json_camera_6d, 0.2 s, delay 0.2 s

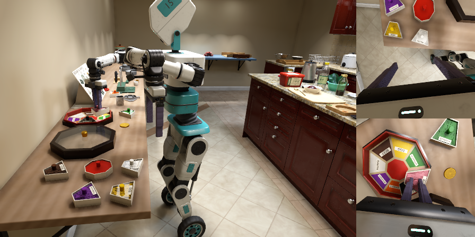R -493 -76 1424, -3 93 37, 92 17 -35, 18. L -93 30 902, -4 93 37, -35 -36 86, 128. Base. Camera 587, 4 -93 -37
{"right": {"position": [-0.493, -0.076, 1.424], "rotation": [0.389, -0.331, 0.860, 0.921, 0.173, -0.350], "gripper": 0.018}, "left": {"position": [-0.093, 0.030, 0.902], "rotation": [-0.936, 0.098, -0.338, -0.350, -0.360, 0.865], "gripper": 0.128}, "base": [0.000, 0.000, 0.000]}

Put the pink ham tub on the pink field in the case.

{"right": {"position": [-0.494, -0.047, 1.435], "rotation": [0.389, -0.332, 0.860, 0.921, 0.172, -0.350], "gripper": 0.012}, "left": {"position": [-0.093, 0.030, 0.902], "rotation": [-0.936, 0.098, -0.338, -0.350, -0.360, 0.865], "gripper": 0.128}, "base": [0.000, 0.000, 0.000]}
